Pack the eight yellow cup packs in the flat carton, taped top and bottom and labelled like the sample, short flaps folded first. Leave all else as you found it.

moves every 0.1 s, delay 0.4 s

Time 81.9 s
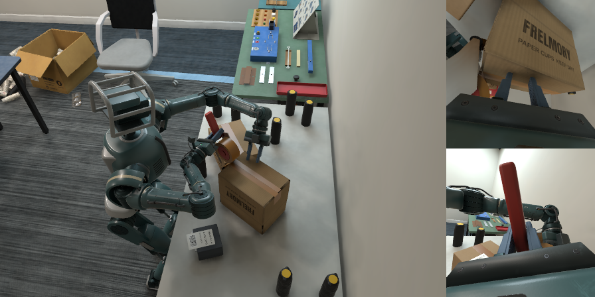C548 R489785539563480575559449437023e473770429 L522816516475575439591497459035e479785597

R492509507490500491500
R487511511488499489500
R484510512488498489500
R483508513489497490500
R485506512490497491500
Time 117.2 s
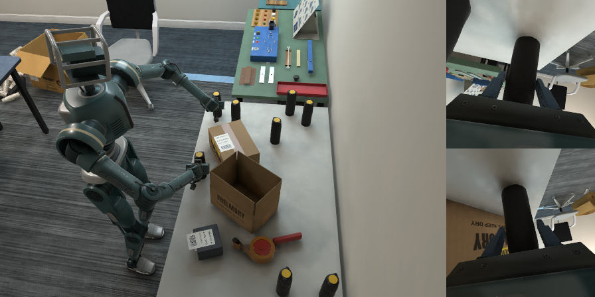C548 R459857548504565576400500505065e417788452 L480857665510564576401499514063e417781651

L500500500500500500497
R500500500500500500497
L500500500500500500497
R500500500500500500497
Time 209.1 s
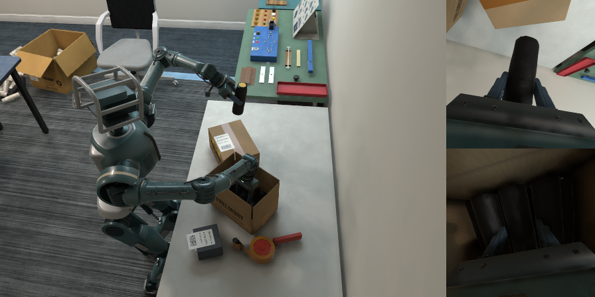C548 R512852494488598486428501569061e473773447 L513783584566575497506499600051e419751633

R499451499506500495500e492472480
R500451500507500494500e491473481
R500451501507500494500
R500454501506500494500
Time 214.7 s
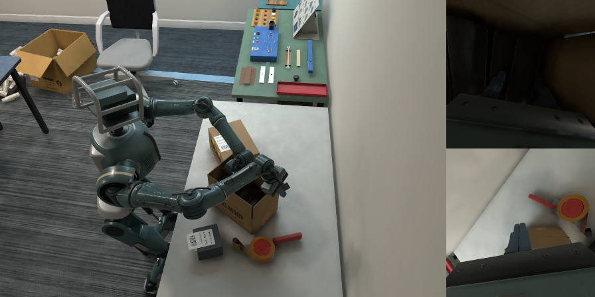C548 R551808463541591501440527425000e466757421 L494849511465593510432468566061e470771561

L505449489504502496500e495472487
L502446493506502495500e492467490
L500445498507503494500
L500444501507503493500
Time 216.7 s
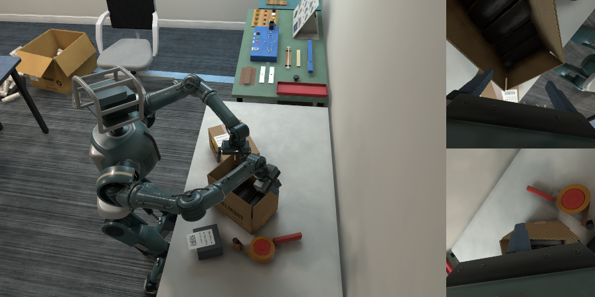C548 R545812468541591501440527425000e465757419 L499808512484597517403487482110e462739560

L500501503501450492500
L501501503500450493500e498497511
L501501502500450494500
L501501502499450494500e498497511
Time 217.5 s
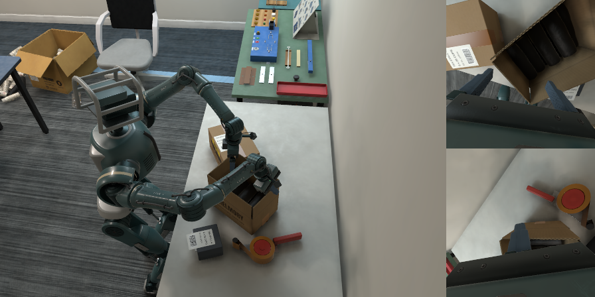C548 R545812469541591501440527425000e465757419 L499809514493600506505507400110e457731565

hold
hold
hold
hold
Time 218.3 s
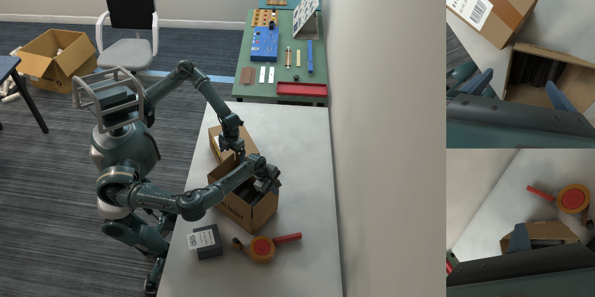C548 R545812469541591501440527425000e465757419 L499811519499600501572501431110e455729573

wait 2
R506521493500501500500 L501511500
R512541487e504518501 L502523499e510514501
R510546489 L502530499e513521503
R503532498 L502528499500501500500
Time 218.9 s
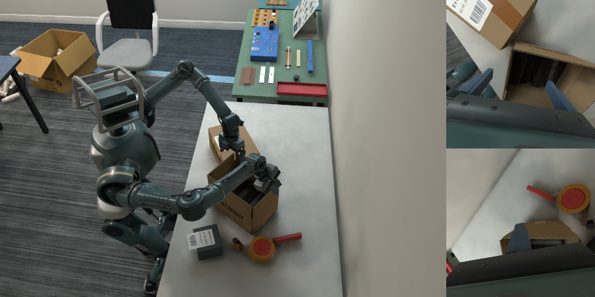C548 R545812469541591501440527425000e465757420 L499811519499600501572501431110e455729573

R489511511502500502500 L505516494
R478494521505500504500 L511504488
R474491525508500508500 L516500483
R475499524511500511500 L518502482
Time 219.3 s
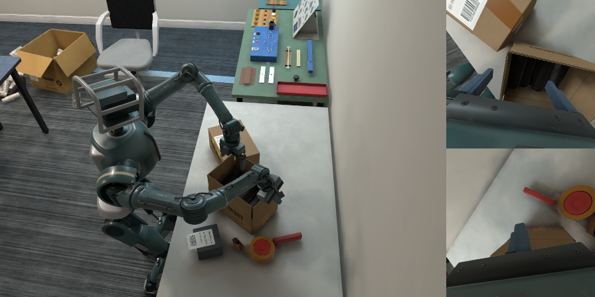C548 R548826465540591500439527425000e466762420 L500820518499600501572501431110e458734574

R479506523513500513500 L519505481
R476509531514498514500 L523506476
R473515538514496514500 L525509471
R502501501498499499500 L501500500499500500500
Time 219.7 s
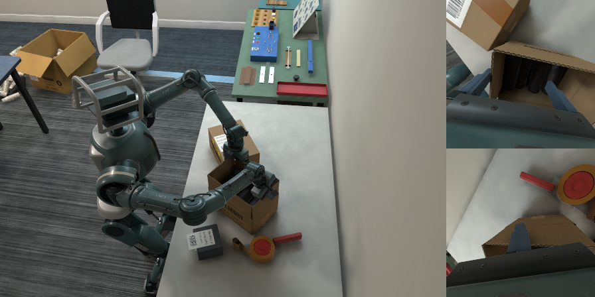C548 R541826471534594506436528428000e466763419 L504822515498600503571504430110e461739569

R503500501495498496500
L500500500
hold
hold
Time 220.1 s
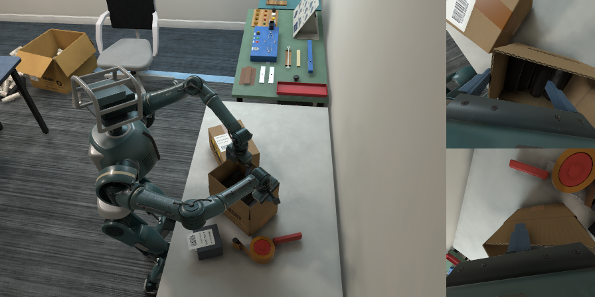C548 R539827470523596518429529435000e466767417 L505824515491599509569513429110e464744563

L502500499499499498500
hold
R502499498497500497500 L497499501495500498500
R504499494494499493500 L490498502490501496500
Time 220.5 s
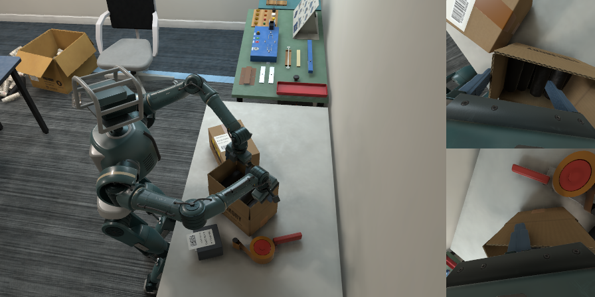C548 R539827470526596513432528433000e466766417 L505823515492599507569511429110e463743565

R505498491491499490500 L480497496489505499500
R505498488490500490500 L473497485491510504500
R504499491493500493500 L469499476493513508500
R502500495497500497500 L469501474493513509500
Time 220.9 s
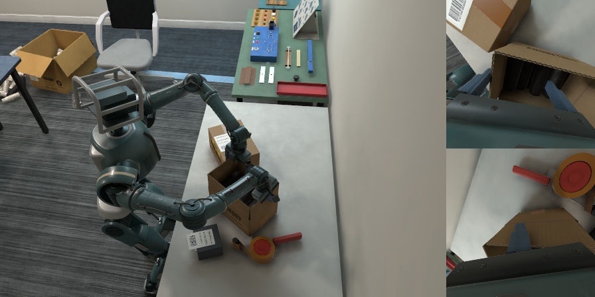C548 R540827470529595511433528432000e466766417 L504823515494600503569506428110e463742566

R501500499499500499500e500496501 L471501475494511507500
L474500476496509505500
L479500479498505503500
L483501482
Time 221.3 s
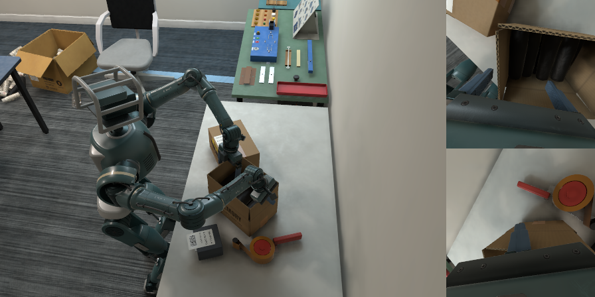C548 R542826466540592501436528428000e465764416 L493822508488599492559500419110e462741573

L489500488
hold
hold
hold
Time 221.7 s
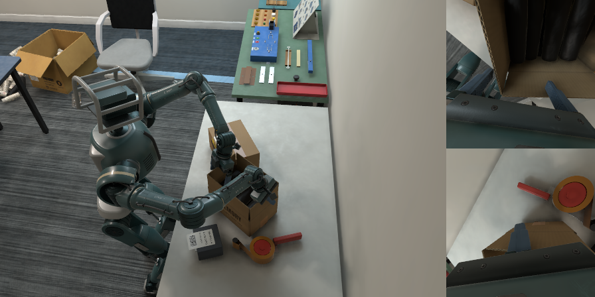C548 R542826466540592501436528428000e464763416 L483823499481597488550500413110e463743570

R495500503501500502500 L499499497500501502500
R491499506502500503500 L499498494501501503500
R489499509503500504500 L502499491
R489499511504500505500 L506500490
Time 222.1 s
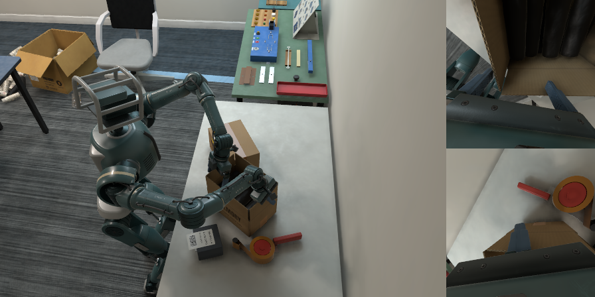C548 R542826466540592501436528428000e465763416 L481823497481597488550500413110e463743568

R489501512505500505500 L508501490
R490502511506499505500 L510502490
R491502509506500505500 L513503492
R492502508506500505500 L516504497500499499500
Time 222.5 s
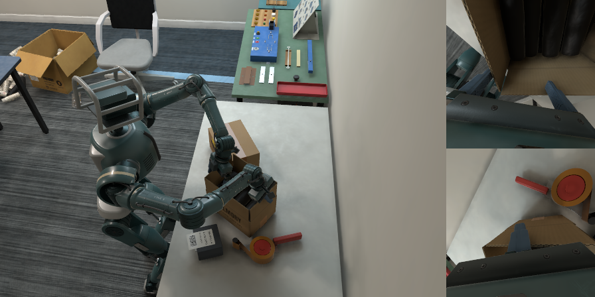C548 R538826468536593503435528429000e464763415 L482822494478597490549502413110e464744565

R493504508505500505500 L524504508501496496500
R494504506504500505500 L531504517503493493500
R495505506503500504500 L536503524505490490500
R495505505503499504500 L538502526506489489500
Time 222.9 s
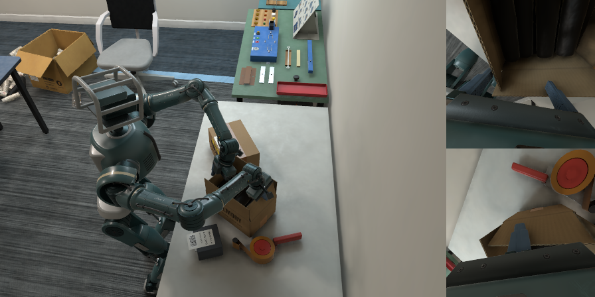C548 R535826472530595511433529431000e464764415 L486823491477597490550502413110e465746560

R495505505504499504500 L537501526507488489500
R495505505504500504500 L533501523507489490500
L521501514505493493500
L509501506
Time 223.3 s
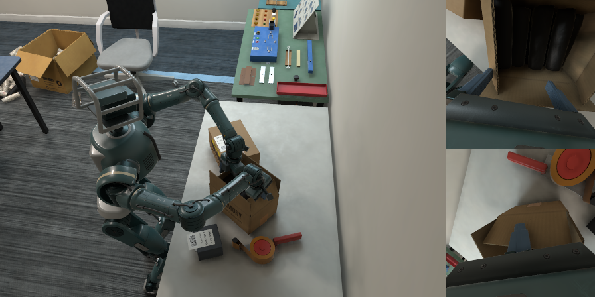C548 R533827474525596516432529433000e464766415 L497824498487599494559503419110e465747561

R499502501
hold
R499502501500499500500 L501501500500499499500
R500502499500497500500 L500501496500498499500
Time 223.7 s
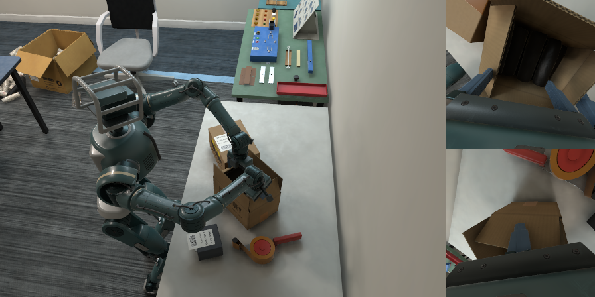C548 R532828476521596519431529434000e464767415 L508824505498600501569502427110e464745561

R500502496500496501500 L498501491499496499500
R500502494500494501500 L496501486499494499500
R500502493500493500500 L495501484499493500500
R500502492500492500500 L496501483500493500500
R501502492500492500500 L495502483500492500500
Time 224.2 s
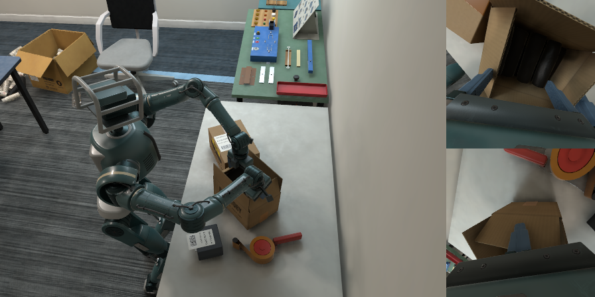C548 R532828475521596520432529433000e464767414 L508824505498600502570502428110e464745560

R501501492500493500500 L495502484499493500500
R501501493500495500500 L496501487499494499500
R500500496500497500500e500498499 L497501492
Re500497500
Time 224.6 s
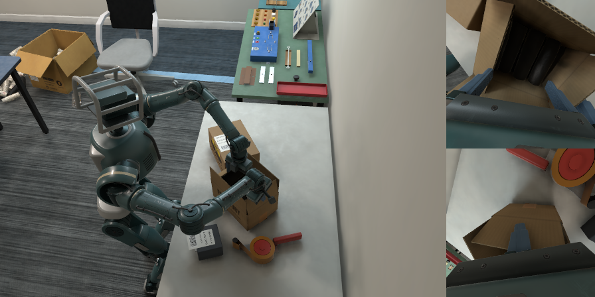C548 R532829473519596521437529428000e464768413 L506824501499600501575502434110e464745556

R500500500
hold
R501499501500501500500 L500501500
R505496506497505496500 L495501504499502500500e499494504
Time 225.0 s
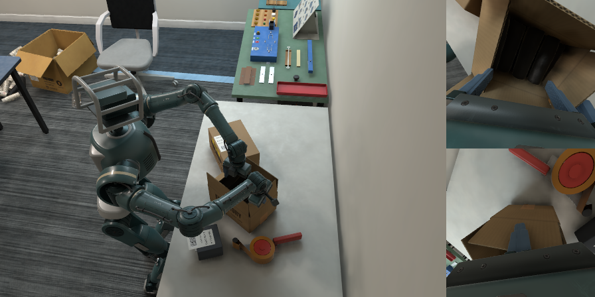C548 R532829470517596523444529422000e463769412 L504825495499600502581502441110e463745552

R509494511493510492500 L490501510500505500500
R511492514492512490500 L484500516500507500500
R511492513492512491500 L483500520500509500500
R507495508495508495500 L485498523499510500500
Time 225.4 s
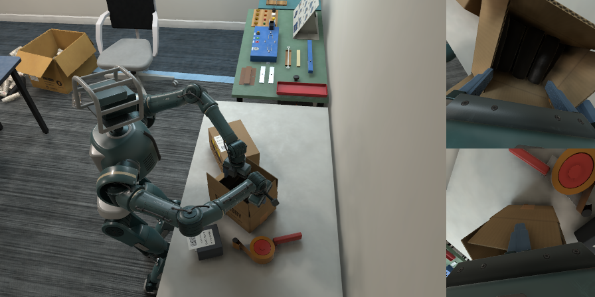C548 R532829470517596523444529422000e463769412 L504825495499600502581502441110e463745552

R502498504 L489498526500509500500
L501498527500506500500
L513499526
L522501526
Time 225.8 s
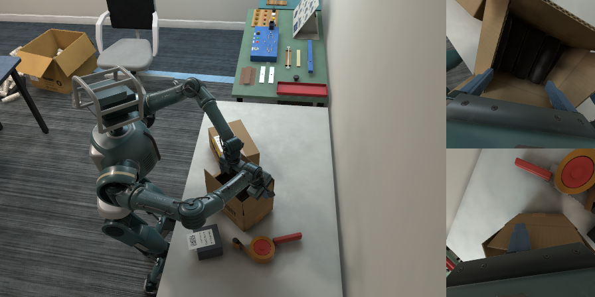C548 R536826475531595510436528428000e465764417 L499823499499600502575502434109e462740557

R500501501 L523502524
L516503517
hold
hold
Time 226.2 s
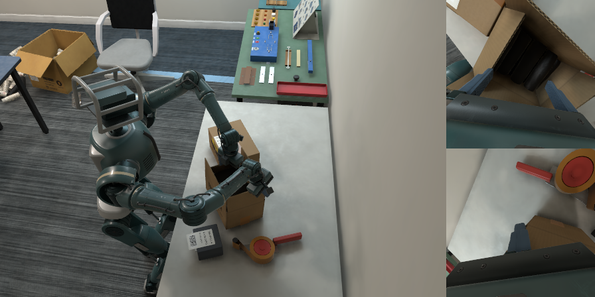C548 R536825476533594507435528430000e466763419 L498822509498600502570503428110e461738566

hold
R501478498500500500510 L502488502
R499458497500501501536e495479498 L500474503
R482456499500506505500e494474498 L491467506
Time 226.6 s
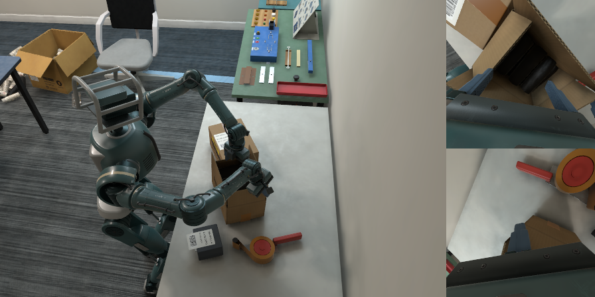C548 R536826476533594507435528430000e466763419 L504822515497600501570503428110e462740569

R462473504499512510500 L481472510499499499500
R449488508499516513500 L485484508
R444496510499518514500 L495494504500500500500
R441499510499519515500e496490498
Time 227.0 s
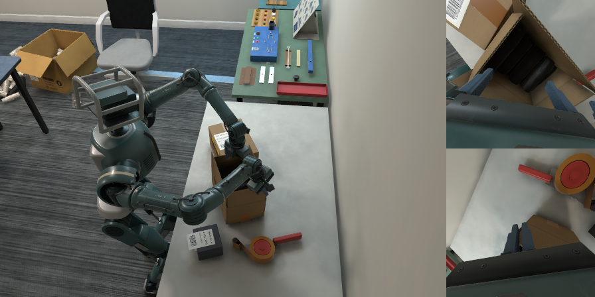C548 R537817475532594507434528430012e465760418 L505817516498600502570502428110e461737570

R440499510499519516500e496489499
R440499511499519516500e497492500
R444500510499518515500e498496499
R464500506499512510500
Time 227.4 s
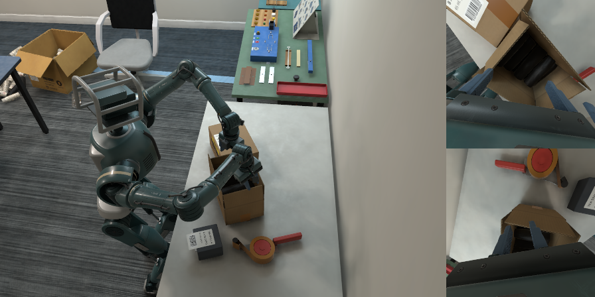C548 R518810478518598501418516445036e463753417 L499809519499600501570501429110e457732575

R485500503
hold
hold
hold
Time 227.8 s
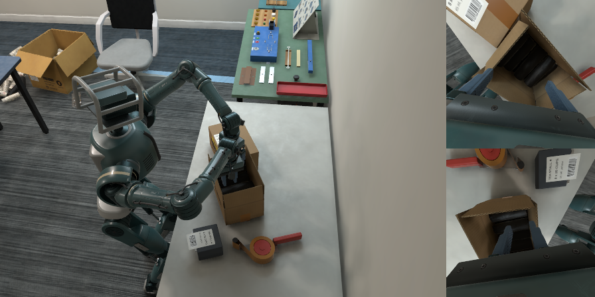C548 R494809482497600497405497468036e461750416 L499809519499600501570502429110e457732575

hold
R493514498500501499500
R487527497501501498500
R489533497501501498500
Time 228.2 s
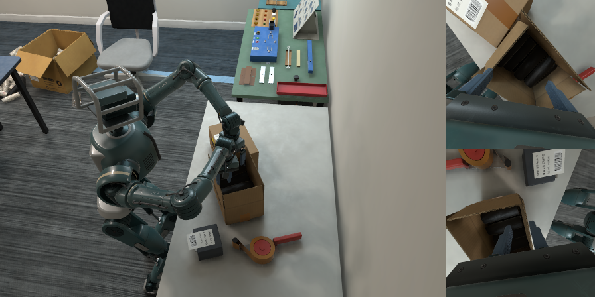C548 R490809483493600497404493473036e461749416 L500809519499600501570502429110e457732575

R495531498
R499531500e504511502
R499529500
R499518500
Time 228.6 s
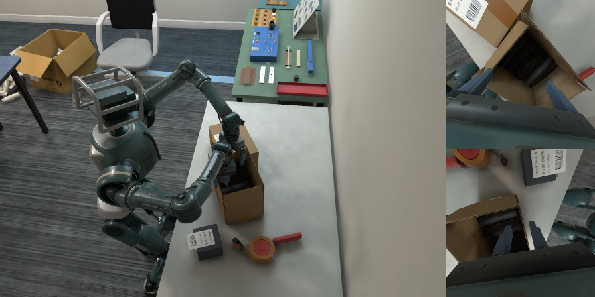C548 R487816482495600498404495473036e461752414 L500809518499600501570502429110e457732575

hold
hold
R500500500500500500464
hold
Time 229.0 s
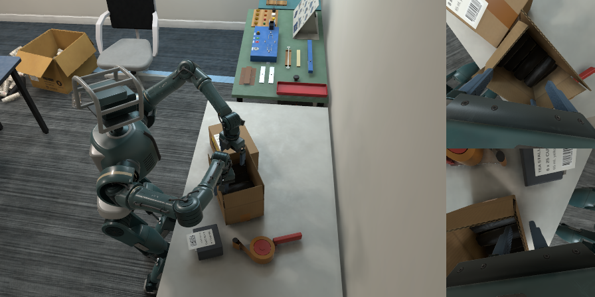C548 R486828482495600498404495474036e462757414 L500809519499600501570502429110e457732575

hold
hold
hold
hold
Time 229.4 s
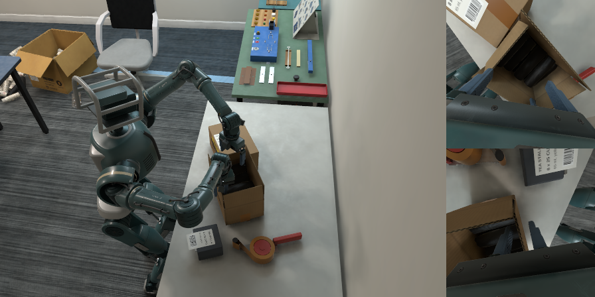C548 R486829482496600498404495474029e462758414 L500809519499600501570502429110e457732575

hold
hold
hold
hold
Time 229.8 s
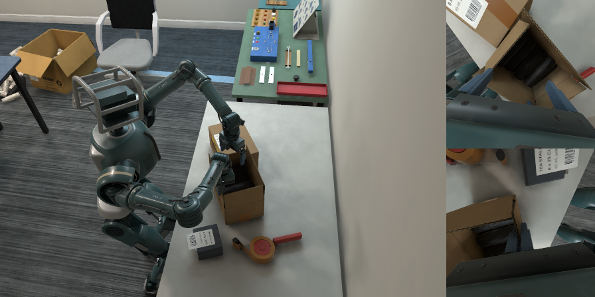C548 R487828482497600498404496474003e462758414 L500809519499600501570502429110e457732575

R502501495499498502500
R507501490499496502500
R514502484499492502500
R520502480499488501500
R525503477500485501500
